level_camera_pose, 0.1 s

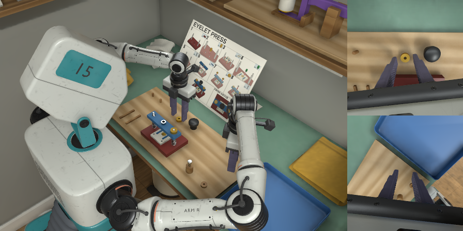R 189 908 726, 0 100 1, -33 0 -94, 38. L 15 984 1037, 0 100 0, 76 0 -65, 43. Base. Camera 1031, 0 69 72, 100 1 0
R547727431500600501467500406038 L504746509500600500576500435043 B500500500

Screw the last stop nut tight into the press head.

L504750509
